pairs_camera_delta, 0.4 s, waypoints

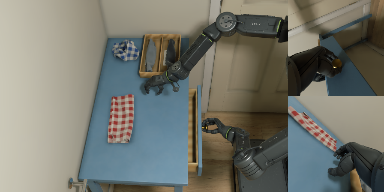R 48 -19 1670, -13 58 80, -99 -15 -5, 39, tips 12 13 105, 18 65 106, 3 65 105, -11 66 102, -23 68 92. L 304 162 1672, -89 20 40, -9 80 -60, 11, tips 13 -28 103, 19 -53 105, 3 -51 104, -11 -49 102, -23 -51 92. Base. Camera 2154, -8 -60 -79

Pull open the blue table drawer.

R: position x=+0 y=+0 z=+0 rotation rx=+0.0 ry=+0.2 rz=-0.1 grip=+1 thumb thumb_x=+0 thumb_y=+0 thumb_z=+0 index index_x=+0 index_y=+0 index_z=+0 middle middle_x=+0 middle_y=+2 middle_z=+0 ring ring_x=+0 ring_y=+0 ring_z=+0 little little_x=+0 little_y=+0 little_z=+0 | L: position x=+58 y=+2 z=-6 rotation rx=-0.1 ry=-0.1 rz=-0.6 grip=-11 thumb thumb_x=+5 thumb_y=-20 thumb_z=-8 index index_x=-1 index_y=+14 index_z=-5 middle middle_x=+0 middle_y=+3 middle_z=-1 ring ring_x=+0 ring_y=+0 ring_z=+1 little little_x=+0 little_y=+0 little_z=+0 | base forward=-1 left=+0 turn_left=+0.0
